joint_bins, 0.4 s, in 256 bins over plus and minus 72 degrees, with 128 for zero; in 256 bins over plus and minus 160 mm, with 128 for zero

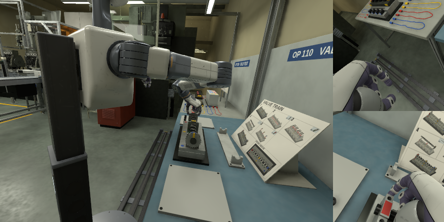R joints 85 21 -103 97 46 -91 139, 597 -70 988, 22 17 -96, 62 -78 0, 35, tips 15 13 124, 15 82 125, 7 45 62, -10 43 56, -22 41 51. L joints 74 78 -69 110 60 -72 52, 545 420 1103, 0 0 -100, -95 -30 0, 0, tips 16 -48 121, 21 -80 125, 6 -43 74, -10 -40 66, -22 -39 59. Torso joints 784. Base. Camera -187 -659 1270, 65 71 -28, 75 -66 7

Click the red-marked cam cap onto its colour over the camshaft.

126 127 128 126 127 129 128 53 128 128 128 128 128 128 128 128 128 128 128 128 128 128 128 128 127 128 127 128 128 128 0 128 128 128 128 128 128 128 128 128 128 128 128 128 128 128 128 128 128 128
